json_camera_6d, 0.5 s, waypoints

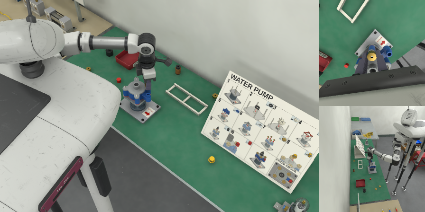R -49 -90 1488, -1 62 78, 23 76 -61, 23. Base. Camera 1250, -1 -62 -78
{"arm": {"position": [-0.049, -0.090, 1.488], "rotation": [0.974, -0.174, 0.148, 0.228, 0.761, -0.607], "gripper": 0.023}, "base": [0.000, 0.000, 0.000]}

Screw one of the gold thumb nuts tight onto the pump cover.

{"arm": {"position": [-0.048, -0.091, 1.488], "rotation": [0.909, -0.323, 0.263, 0.417, 0.711, -0.566], "gripper": 0.038}, "base": [-0.001, 0.000, 0.000]}
